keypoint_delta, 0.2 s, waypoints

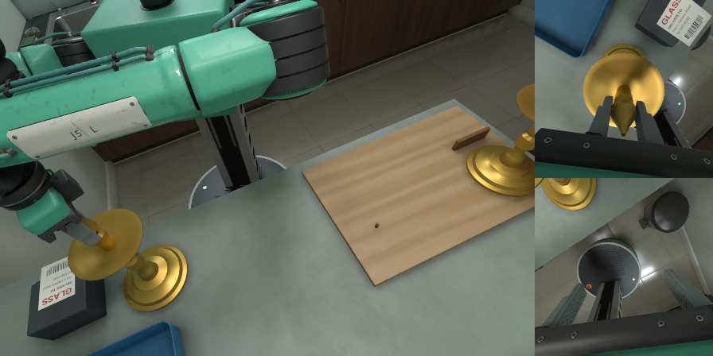R -480 376 409, 1 100 0, -100 1 -3, 110. L -354 386 205, 0 100 -1, -69 0 73, 31. Camera 642, -11 80 59, 99 13 0

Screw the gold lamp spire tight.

R501500500 L501499500532500485473500520
